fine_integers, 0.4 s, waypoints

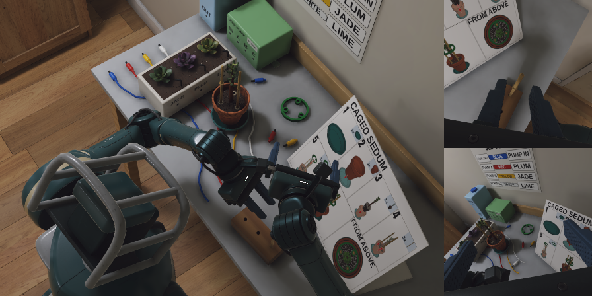R 431 -119 496, 74 54 -40, 55 -83 -11, 110. L 392 -74 242, 22 -64 -73, -96 -29 -3, 30. Base. Camera -122 -465 1623, 34 36 -87, 76 -65 2
43074,-11907,49562,-22604,-5983,-14191,11000,39245,-7408,24198,20777,-15563,8377,3007,0,0,0

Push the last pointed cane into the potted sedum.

43076,-11886,49578,-22600,-5988,-14189,11000,39840,-10819,20269,20721,-15662,8457,3007,1,1,0
